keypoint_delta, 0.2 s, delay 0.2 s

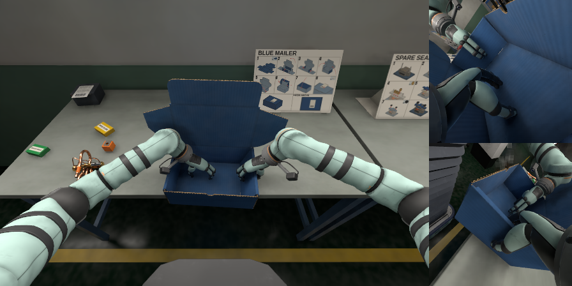R 130 544 317, 9 100 0, -99 9 9, 29, tips 12 28 104, 18 69 105, 3 69 105. L -51 578 348, 1 100 1, -100 1 9, 57, tips 13 -5 105, 17 -74 105, 4 -74 105. Base. Head 0 45. Camera 1443, 0 75 67, 100 0 0

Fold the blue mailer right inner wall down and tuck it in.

R502501501477503502522499498t504528486i499480496m500489498 L500511501492500498501501498t502499500i500500500m499490502 B500500500
